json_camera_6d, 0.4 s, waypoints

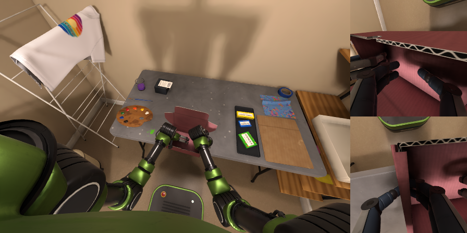R 177 201 908, -4 41 91, -96 -27 8, 3, tips 0 -16 143, 12 4 145, -12 4 146. L 60 172 915, 66 41 63, -70 3 71, 38, tips 0 28 145, 12 -27 146, -12 -28 146. Base. Camera 1650, 0 -56 -83
{"right": {"position": [0.177, 0.201, 0.908], "rotation": [-0.281, 0.869, -0.407, -0.959, -0.273, 0.077], "gripper": 0.003, "thumb": [0.000, -0.016, 0.143], "index": [0.012, 0.004, 0.145], "middle": [-0.012, 0.004, 0.146]}, "left": {"position": [0.060, 0.172, 0.915], "rotation": [-0.274, 0.911, -0.309, -0.703, 0.030, 0.711], "gripper": 0.038, "thumb": [0.000, 0.028, 0.145], "index": [0.012, -0.027, 0.146], "middle": [-0.012, -0.028, 0.146]}, "base": [0.000, 0.000, 0.000]}

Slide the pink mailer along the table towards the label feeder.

{"right": {"position": [0.195, 0.151, 0.942], "rotation": [-0.273, 0.873, -0.405, -0.962, -0.251, 0.107], "gripper": 0.000, "thumb": [0.000, 0.009, 0.129], "index": [0.012, -0.017, 0.133], "middle": [-0.012, -0.022, 0.131]}, "left": {"position": [0.077, 0.127, 0.955], "rotation": [-0.276, 0.907, -0.318, -0.703, 0.036, 0.711], "gripper": 0.070, "thumb": [0.000, 0.060, 0.146], "index": [0.012, -0.027, 0.146], "middle": [-0.012, -0.028, 0.146]}, "base": [0.000, 0.000, 0.000]}
